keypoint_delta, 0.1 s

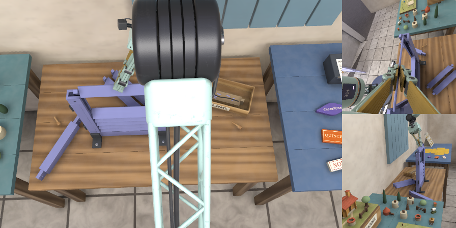R -168 974 492, -46 79 -41, -2 46 89, 5. Camera 1428, 0 93 37, 100 0 0

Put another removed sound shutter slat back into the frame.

R502506498496500504496496496
